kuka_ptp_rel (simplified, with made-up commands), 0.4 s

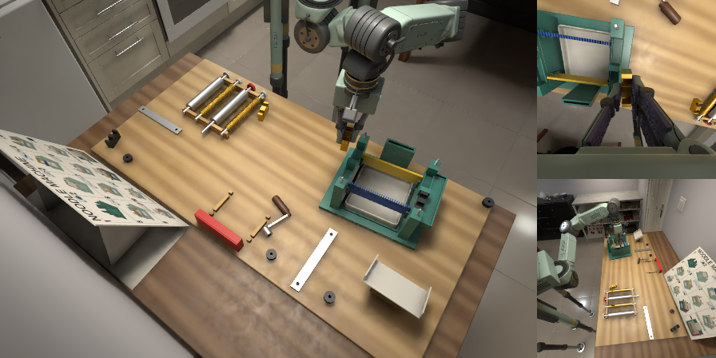R joints -65 111 65 98 64 110 -28, 664 83 192, 0 0 -100, -25 -97 0, 15. Torso joints 587. Base. Camera 1196 -12 795, -54 -9 -83, -12 99 -3

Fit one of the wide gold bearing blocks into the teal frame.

PTP_REL {A1 -3.99, A2 -2.08, A3 1.67, A4 2.99, A5 2.10, A6 -2.02, A7 9.10}
GRIP(0.0)
